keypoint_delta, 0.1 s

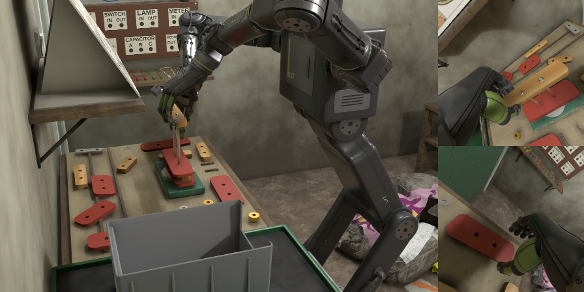R -141 572 1457, 0 100 0, -38 0 93, 67, tips 15 6 124, 21 88 126, 4 88 125, -13 89 122, -27 90 109. L -104 416 1148, -1 100 3, 97 0 26, 25, tips 16 -28 123, 19 -69 125, 4 -68 125, -12 -63 121, -28 -75 110. Base. Camera 630, 0 40 92, 100 1 0

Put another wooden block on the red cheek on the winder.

R500500500498500504502500496t500500500i500500500m500500500r500499500l500501500 L500508500487500497514500504t503459480i501527490m501514495r500502500l500500500 B500500500
